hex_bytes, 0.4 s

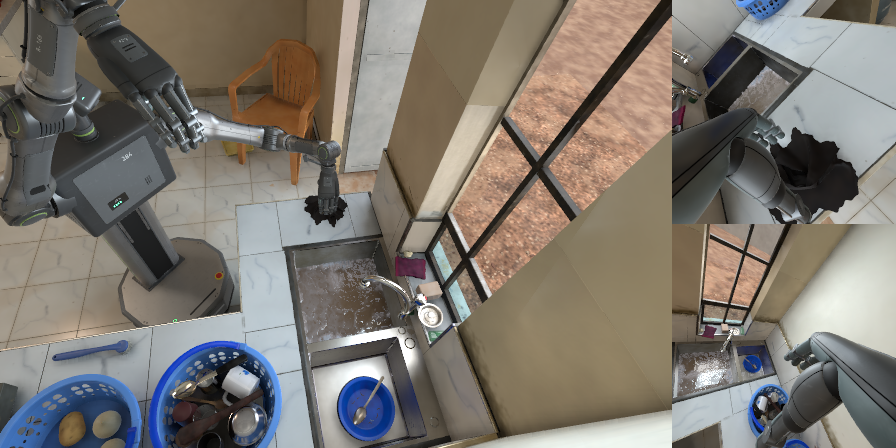R -271 444 532, 0 100 0, 84 0 -55, 114, tips 18 -13 147, 25 124 148, 5 125 149, -15 125 145, -33 123 122. L 45 1215 1002, 3 96 27, -2 -27 96, 110, tips 18 8 148, 25 -120 149, 5 -119 149, -15 -121 145, -33 -117 125. Camera 2103, 7 81 58, 100 -8 0

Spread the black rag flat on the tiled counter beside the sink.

7FF7FB80180080080000080080080080080080080080080080080080080080080087C7C594A7CB7E688B092800800800800800800800800800800800800800800800
